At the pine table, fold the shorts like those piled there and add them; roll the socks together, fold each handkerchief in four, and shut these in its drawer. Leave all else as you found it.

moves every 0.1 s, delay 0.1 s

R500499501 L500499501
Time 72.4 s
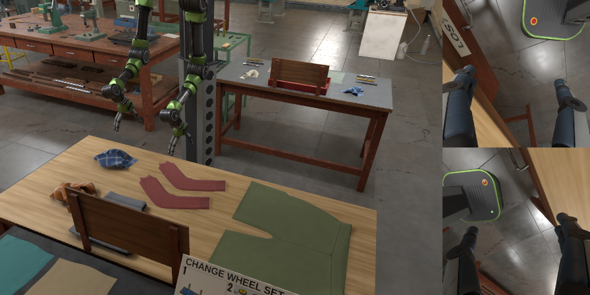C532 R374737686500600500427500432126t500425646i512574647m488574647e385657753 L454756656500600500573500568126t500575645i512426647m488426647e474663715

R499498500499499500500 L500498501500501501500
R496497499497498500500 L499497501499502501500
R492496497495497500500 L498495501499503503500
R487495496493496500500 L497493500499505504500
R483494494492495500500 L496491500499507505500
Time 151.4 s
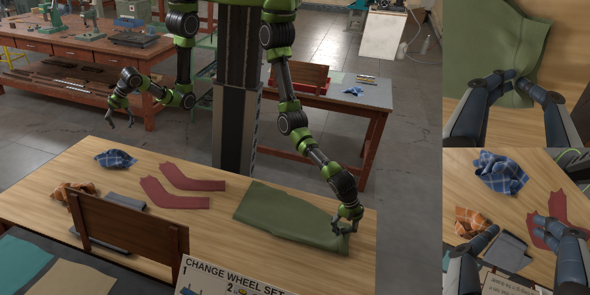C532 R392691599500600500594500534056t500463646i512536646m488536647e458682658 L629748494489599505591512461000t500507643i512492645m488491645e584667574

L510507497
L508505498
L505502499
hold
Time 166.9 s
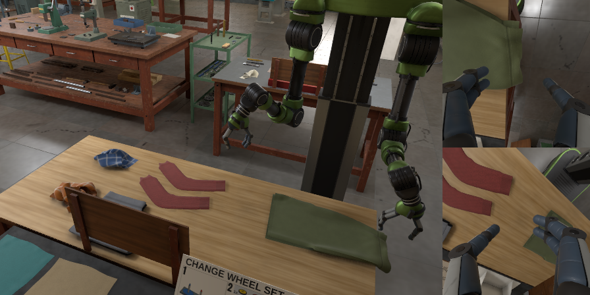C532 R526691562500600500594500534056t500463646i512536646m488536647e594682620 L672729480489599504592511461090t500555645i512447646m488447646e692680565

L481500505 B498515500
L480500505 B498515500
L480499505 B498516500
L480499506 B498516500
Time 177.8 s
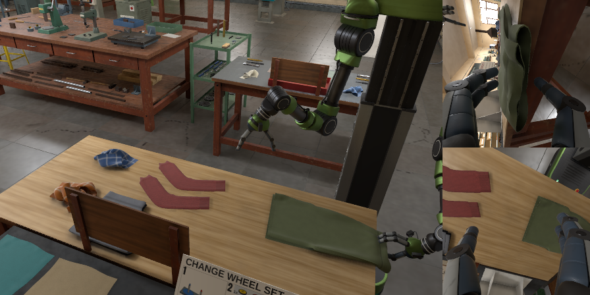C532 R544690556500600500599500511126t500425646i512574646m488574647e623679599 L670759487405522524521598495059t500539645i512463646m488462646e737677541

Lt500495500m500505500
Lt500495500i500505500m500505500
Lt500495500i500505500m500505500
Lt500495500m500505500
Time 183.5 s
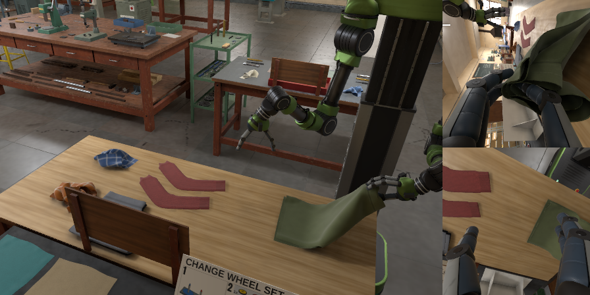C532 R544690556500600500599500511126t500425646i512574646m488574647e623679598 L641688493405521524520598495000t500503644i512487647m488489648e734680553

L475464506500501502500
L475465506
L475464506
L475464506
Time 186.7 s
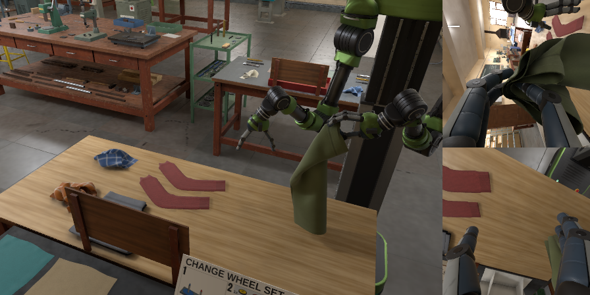C532 R544690556500600500599500511126t500425646i512574646m488574647e623679599 L599633501405517525517598496000t500504644i512487647m488489648e700661532

hold
hold
hold
hold
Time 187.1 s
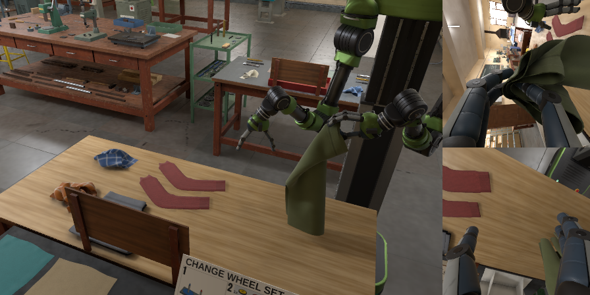C532 R544690556500600500599500511126t500425646i512574646m488574647e623679599 L599633501405517525517598496000t500504644i512487647m488489648e700661532

hold
hold
hold
hold
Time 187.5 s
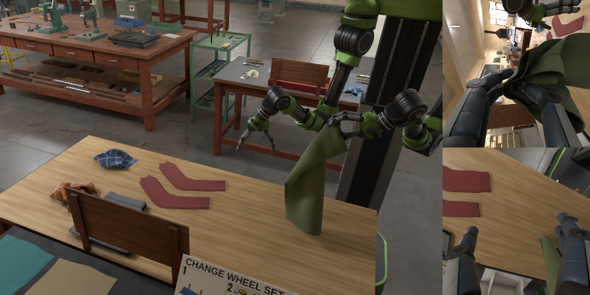C532 R544690556500600500599500511126t500425646i512574646m488574647e623679599 L599633501405517525517598496000t500504644i512487647m488489648e700661532

hold
hold
hold
hold
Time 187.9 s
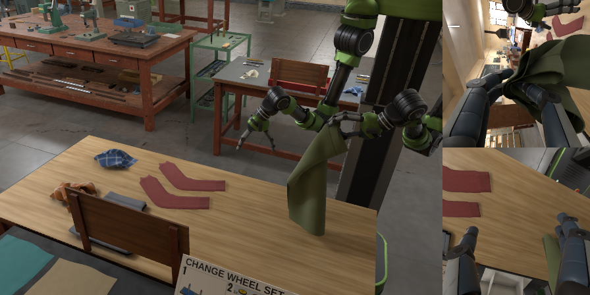C532 R544690556500600500599500511126t500425646i512574646m488574647e623679599 L599633501405517525517598496000t500504644i512487647m488489648e700661532

hold
hold
hold
hold
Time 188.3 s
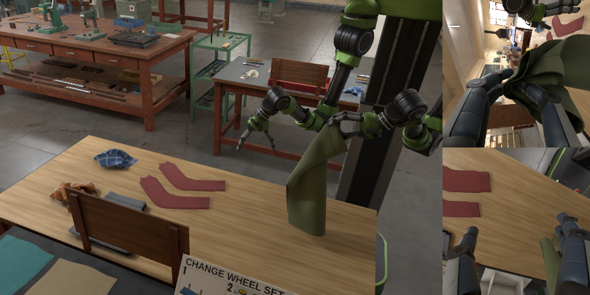C532 R544690556500600500599500511126t500425646i512574646m488574647e623679599 L599633501405517525517598496000t500504644i512487647m488489648e700661532

hold
hold
hold
hold
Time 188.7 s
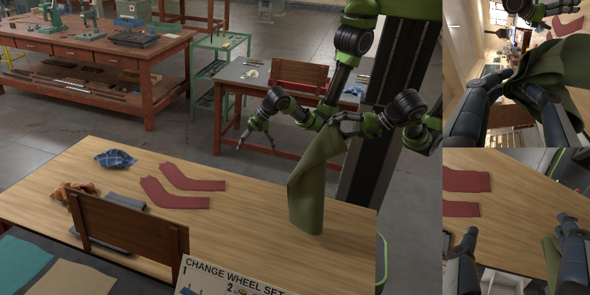C532 R544690556500600500599500511126t500425646i512574646m488574647e623679599 L599633501405517525517598496000t500504644i512487647m488489648e700661532

hold
hold
hold
hold
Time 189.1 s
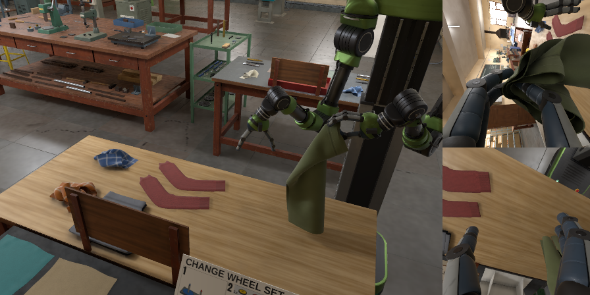C532 R544690556500600500599500511126t500425646i512574646m488574647e623679599 L599633501405517525517598496000t500504644i512487647m488489648e700661532

hold
hold
hold
hold
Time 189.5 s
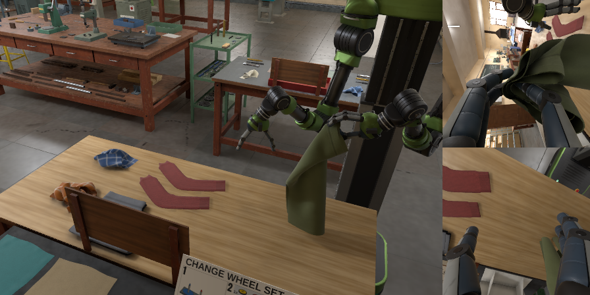C532 R544690556500600500599500511126t500425646i512574646m488574647e623679599 L599633501405517525517598496000t500504644i512487647m488489648e700661532

hold
hold
hold
hold
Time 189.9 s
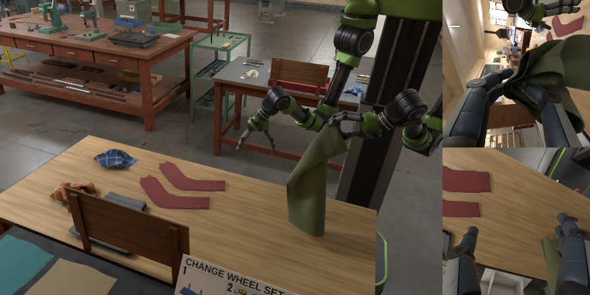C532 R544690556500600500599500511126t500425646i512574646m488574647e623679599 L599633501405517525517598496000t500504644i512487647m488489648e700661532

hold
hold
hold
hold
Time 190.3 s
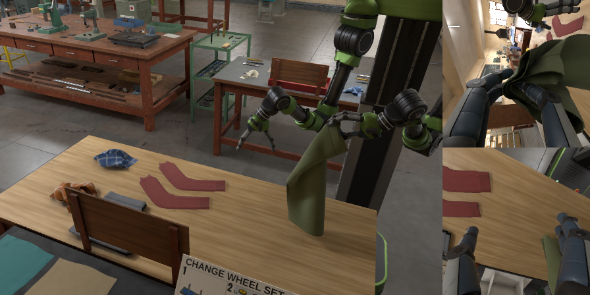C532 R544690556500600500599500511126t500425646i512574646m488574647e623679599 L599633501405517525517598496000t500504644i512487647m488489648e700661532

hold
hold
hold
hold
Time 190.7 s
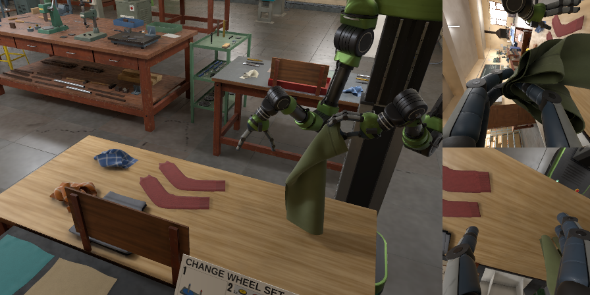C532 R544690556500600500599500511126t500425646i512574646m488574647e623679599 L599633501405517525517598496000t500504644i512487647m488489648e700661532

hold
hold
hold
hold
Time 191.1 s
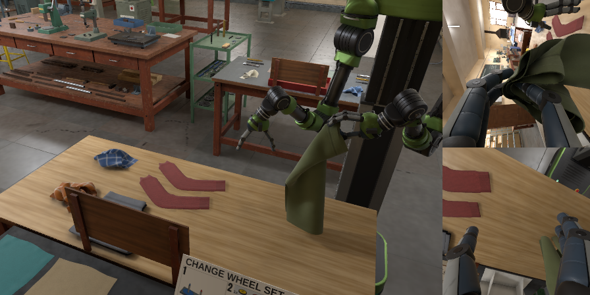C532 R544690556500600500599500511126t500425646i512574646m488574647e623679599 L599633501405517525517598496000t500504644i512487647m488489648e700661532

hold
hold
hold
hold
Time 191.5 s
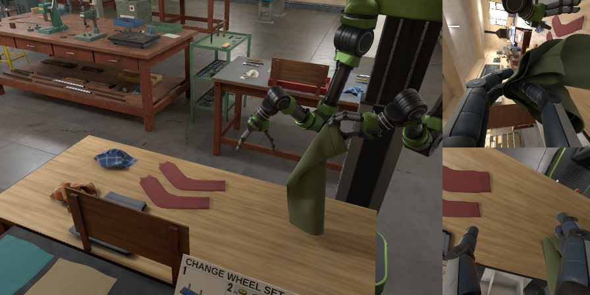C532 R544690556500600500599500511126t500425646i512574646m488574647e623679599 L599633501405517525517598496000t500504644i512487647m488489648e700661532

hold
R502498501 L502498501
R502493501e499494499 L502493501e500494499
R502485501e499486499 L502484501e500486499
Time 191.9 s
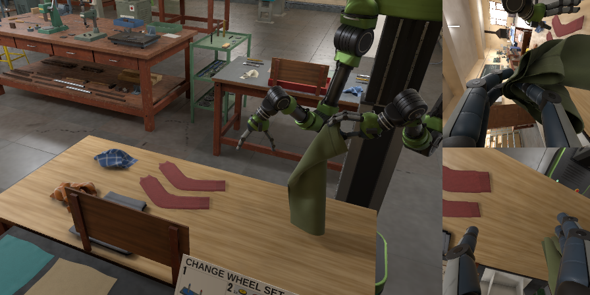C532 R544689556500600500599500511126t500425646i512574646m488574647e623679599 L599632501405517525517598496000t500504644i512487647m488489648e700661532

R501475501e498478498 L502475501e499477499
R501469501e497474498 L502469501e498472498
R501468501e497473498 L502468501e498472498
R502471501e498474498 L502470501e499473498
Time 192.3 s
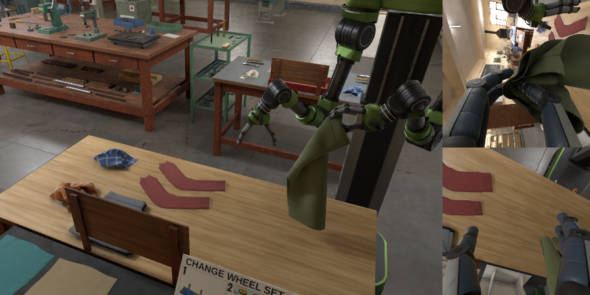C532 R544680556500600500599500511126t500425646i512574646m488574647e623671598 L599623501405517525517598496000t500503644i512487647m488489648e699652531

R502474501e499475499 L502473501e500474499
R502479500e501475500 L502478501e502476501
R501486500e502481501 Le503483502
R502494501 L502494501
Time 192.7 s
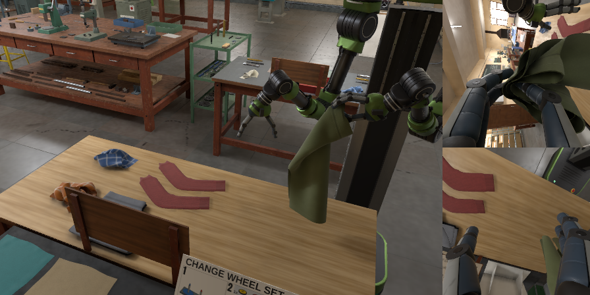C532 R544673556500600500599500511126t500425646i512574646m488574647e623663598 L599616501405517525517598496000t500503644i512487647m488489648e700644532

hold
hold
hold
hold
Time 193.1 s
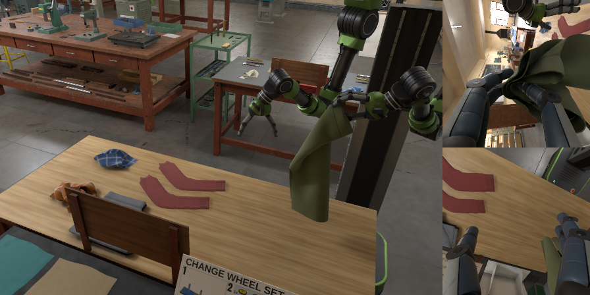C532 R544672556500600500599500511126t500425646i512574646m488574647e624662599 L599615501405517525517598496000t500504644i512487647m488489648e700643532

hold
L503498500499500501500
L503499500497501501500
L504499499496502501500
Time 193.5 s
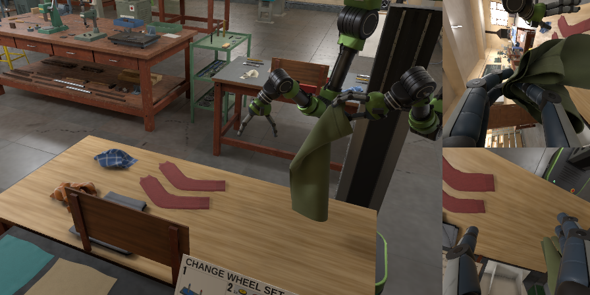C532 R544672556500600500599500511126t500425646i512574646m488574647e624662599 L599615501405517525516599495000t500504644i512487647m488489648e700644532

L505500498495502501500
L505500497494503500500
L505500497492503500500
L506500496490504500500
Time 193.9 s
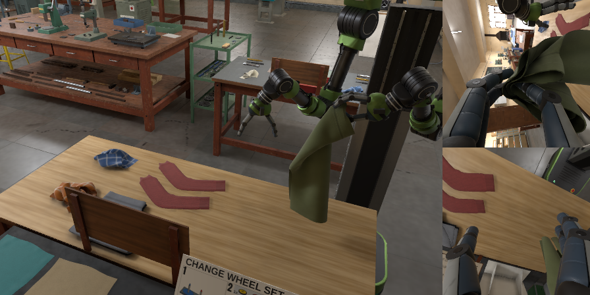C532 R544672556500600500599500511126t500425646i512574646m488574647e624662599 L600616500405519527516598487000t500504644i512487647m488489648e700643531

L507500496489505500500
L507500495488506500500
L508500494487506500500
L508500494486506500500
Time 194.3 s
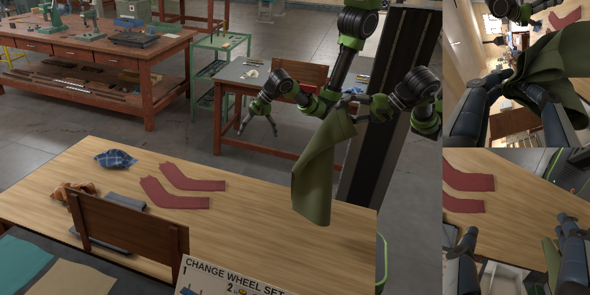C532 R544672556500600500599500511126t500425646i512574646m488574647e624662599 L602617498407523530514595472000t500503644i512488647m488489648e700643531

L509501494485507499500
L509501494484508498500
L509501493484508498500
L509501493483508498500
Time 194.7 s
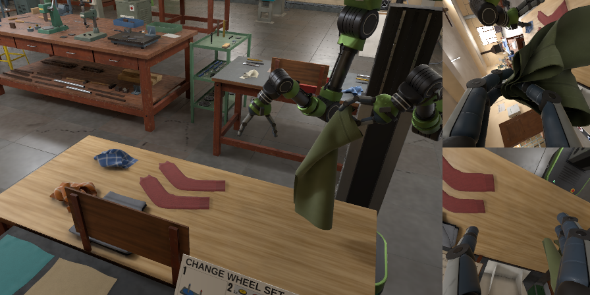C532 R544672556500600500599500511126t500425646i512574646m488574647e624662599 L604617496411530533513588454000t500503644i512488647m488489648e700642529

L509501493483508497500
L509501493484508497500
L509501493484507496500
L509501493484507496500
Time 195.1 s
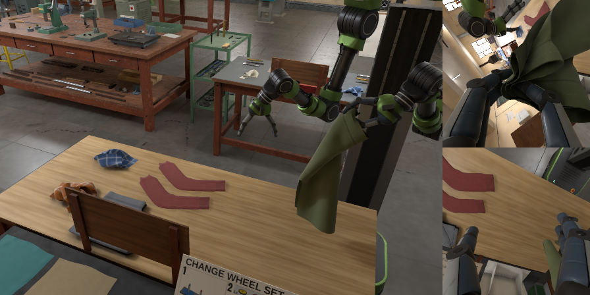C532 R544672556500600500599500511126t500425646i512574646m488574647e624662599 L607619493415540535510577437000t500503644i512488647m488489648e699641528

L509500493484508496500
L509500493484508495500
L509500493484508495500
L509501493484508494500
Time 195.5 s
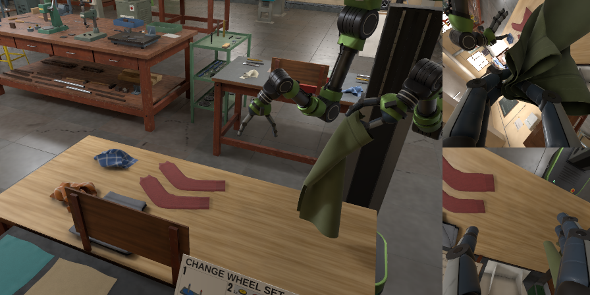C532 R544672556500600500599500511126t500425646i512574646m488574647e624662599 L610620490421551534507563422000t500503644i512488647m488490648e698640527

L509501494484508494500
L509500494484508494500
L509500494484508493500
L509500494484508493500
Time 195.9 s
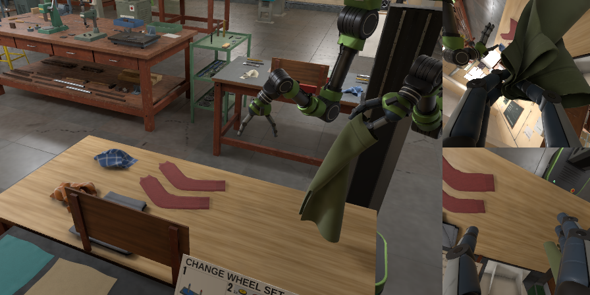C532 R544672556500600500599500511126t500425646i512574646m488574647e624662599 L612620487429563530503546411000t500503644i512488647m488490648e697639527

L508501494485508492500
L508501494485508492500
L508501493485508491500
L509500493485507491500
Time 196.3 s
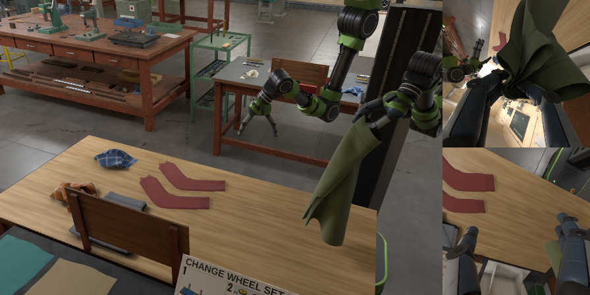C532 R544672556500600500599500511126t500425646i512574646m488574647e624662599 L615622485438575524497529404000t500503644i512488647m488490648e695637527

L509500494485507491500
L509500494485507491500
L508501495485507490500
L508501494486507490500
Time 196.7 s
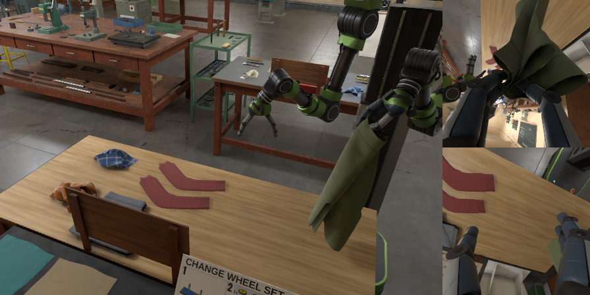C532 R544672556500600500599500511126t500425646i512574646m488574647e624662599 L617623482449585515491512401000t500503644i512488647m488490648e693637528

L508501494486507489500
L508501494486507489500
L508501495486507488500
L509501494487507488500
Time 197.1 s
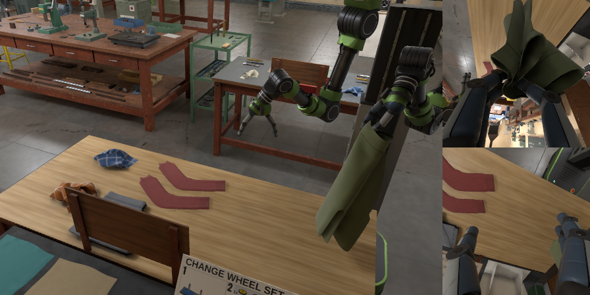C532 R544672556500600500599500511126t500425646i512574646m488574647e624662599 L620624479462592504483497401000t500503644i512488647m488490648e691636530

L508501495487506488500
L508501495488506488500
L508501495488505489500
L507501495489505490500
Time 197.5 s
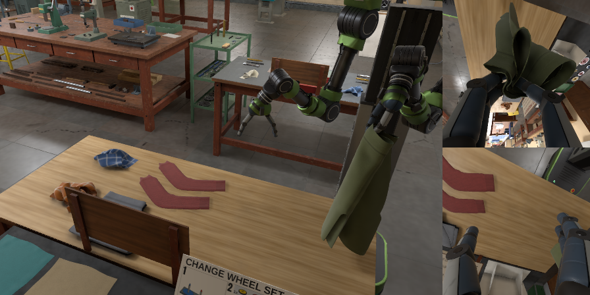C532 R544672556500600500599500511126t500425646i512574646m488574647e624662599 L622625477475596492475486404000t500503644i512488647m488490648e690636532

L506501496490504490500
L506500497492504491500
L505500498493503492500
L505500498494503493500
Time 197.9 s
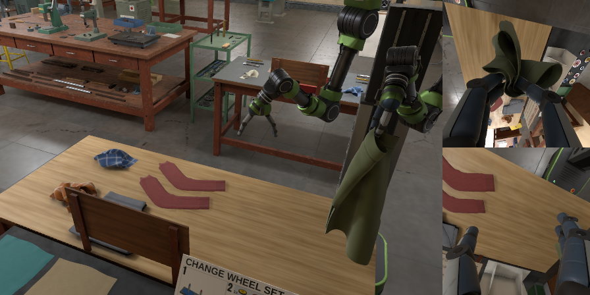C532 R544672556500600500599500511126t500425646i512574646m488574647e624662599 L624625475485597483468479407000t500503644i512488647m488490648e689636534

L505500499495502494500
L504499499496502496500
L503499499497501497500
hold
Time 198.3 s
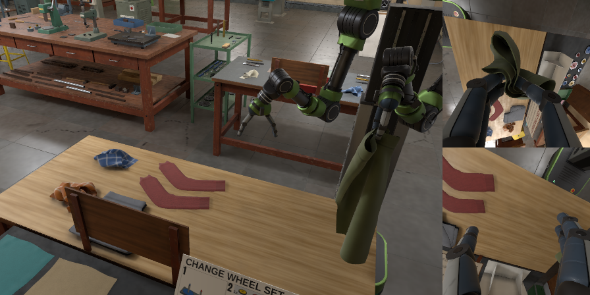C532 R544672556500600500599500511126t500425646i512574646m488574647e624662599 L625626474490597478465476409000t500503644i512488647m488490648e688637535

L502499500499500499500
L502498501
hold
hold
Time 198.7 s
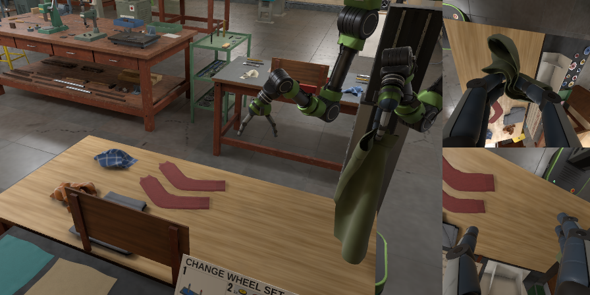C532 R544672556500600500599500511126t500425646i512574646m488574647e624662599 L625626474491597478465476410000t500503644i512488647m488490648e688637535

hold
hold
hold
hold
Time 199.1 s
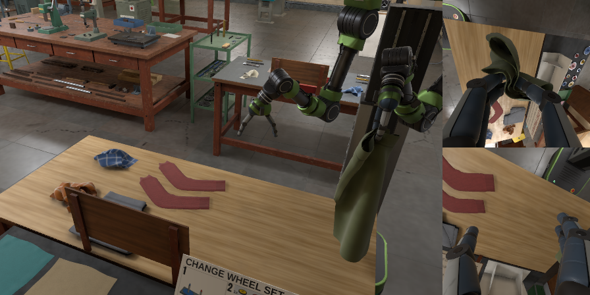C532 R544672556500600500599500511126t500425646i512574646m488574647e624662599 L625626474491597478465476410000t500503644i512488647m488490648e688637535

hold
hold
hold
hold
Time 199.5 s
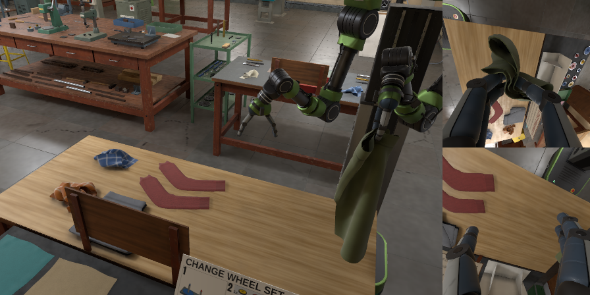C532 R544672556500600500599500511126t500425646i512574646m488574647e624662599 L625626474491597478465476410000t500503644i512488647m488490648e688637535

hold
hold
hold
hold
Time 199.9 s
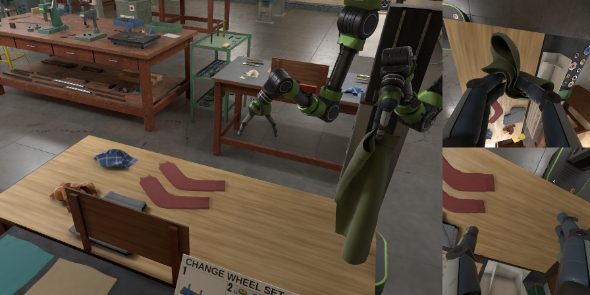C532 R544672556500600500599500511126t500425646i512574646m488574647e624662599 L625626474491597478465476410000t500503644i512488647m488490648e688637535

hold
hold
hold
hold
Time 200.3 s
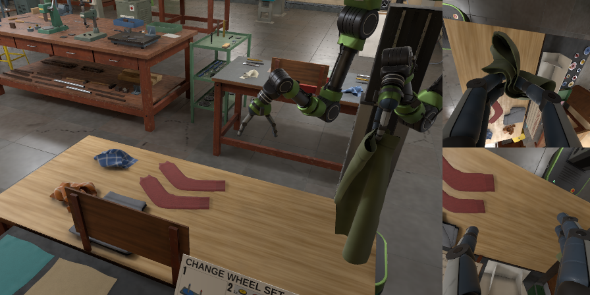C532 R544672556500600500599500511126t500425646i512574646m488574647e624662599 L625626474491597478465476410000t500503644i512488647m488490648e688637535

hold
hold
hold
hold
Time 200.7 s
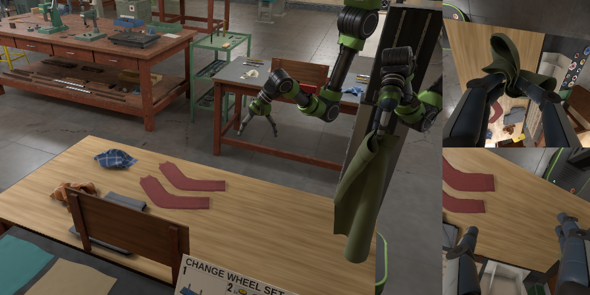C532 R544672556500600500599500511126t500425646i512574646m488574647e624662599 L625626474491597478465476410000t500503644i512488647m488490648e688637535

hold
hold
hold
hold
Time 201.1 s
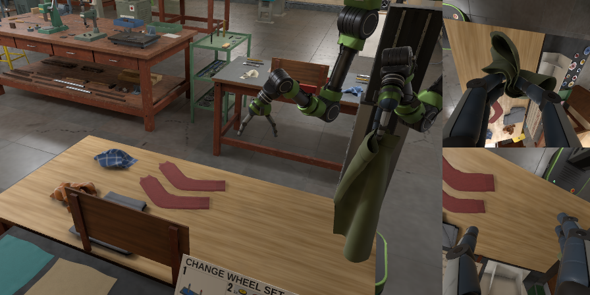C532 R544672556500600500599500511126t500425646i512574646m488574647e624662599 L625626474491597478465476410000t500503644i512488647m488490648e688637535

hold
hold
hold
hold
